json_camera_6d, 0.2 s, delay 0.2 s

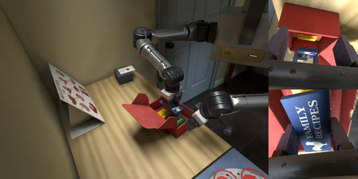R 187 75 818, 10 78 62, 80 -43 41, 57. L 272 140 716, -15 51 85, -81 43 -40, 84. Base. Camera 694, -10 -78 -62
{"right": {"position": [0.187, 0.075, 0.818], "rotation": [-0.586, -0.456, 0.669, 0.803, -0.433, 0.409], "gripper": 0.057}, "left": {"position": [0.272, 0.140, 0.716], "rotation": [0.571, 0.744, -0.349, -0.807, 0.430, -0.404], "gripper": 0.084}, "base": [0.000, 0.000, 0.000]}

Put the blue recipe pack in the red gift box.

{"right": {"position": [0.192, 0.095, 0.834], "rotation": [-0.580, -0.458, 0.673, 0.808, -0.429, 0.404], "gripper": 0.054}, "left": {"position": [0.272, 0.140, 0.715], "rotation": [0.571, 0.744, -0.349, -0.807, 0.430, -0.404], "gripper": 0.084}, "base": [0.000, 0.000, 0.001]}
